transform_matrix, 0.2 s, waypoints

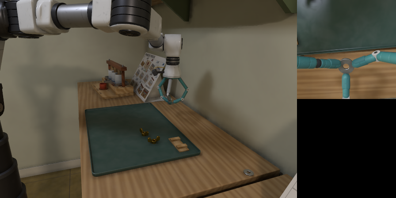R 151 -732 85, 0 0 -100, 93 -36 0, 22, tips 0 -17 166, 16 9 167, -15 8 167. Base. Camera -724 -548 426, 94 -8 -32, -9 -100 1
matrix: 0.364 0.931 -0.004 0.151 0.931 -0.364 -0.002 -0.732 -0.004 -0.003 -1.000 0.085; gripper: 0.022; thumb: 0.000 -0.017 0.166; index: 0.016 0.009 0.167; middle: -0.015 0.008 0.167
base: 0.000 0.000 0.000

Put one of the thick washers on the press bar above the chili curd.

matrix: 0.380 0.925 -0.002 0.211 0.925 -0.380 -0.001 -0.702 -0.002 -0.001 -1.000 0.103; gripper: 0.007; thumb: 0.000 -0.015 0.165; index: 0.011 0.006 0.165; middle: -0.011 0.007 0.166
